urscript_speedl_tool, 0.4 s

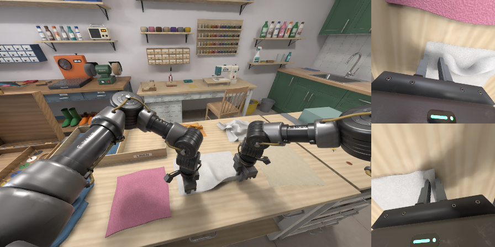R 269 573 356, 0 100 0, 18 0 -98, 14. L 9 573 303, -1 100 0, -18 -1 98, 25. Base. Camera 1448, 0 57 82, 100 0 0

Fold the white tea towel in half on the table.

speedl(in_tool([0.001, -0.009, 0.000, 0.00, -0.01, 0.00]), a=5) # right
rq_move(233) # right
speedl(in_tool([0.000, 0.000, 0.000, 0.00, 0.00, 0.00]), a=5) # left
rq_move(196) # left
set_base([0.000, 0.000, 0.000])
